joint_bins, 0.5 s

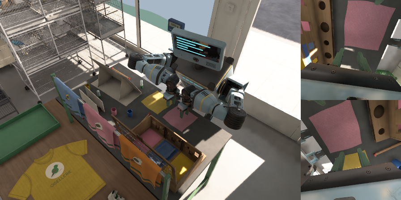R joints 139 24 -93 127 106 -83 21, 340 -49 132, -1 1 -100, 99 -15 -2, 41. L joints 140 29 -94 129 104 -85 1, 357 81 134, 4 0 -100, -99 14 -4, 41. Torso joints 338. Base. Camera 1199 561 1242, -51 -48 -72, -69 73 0

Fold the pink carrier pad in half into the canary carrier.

122 126 118 153 109 139 134 94 120 118 121 149 117 139 177 95 129 128 128 128
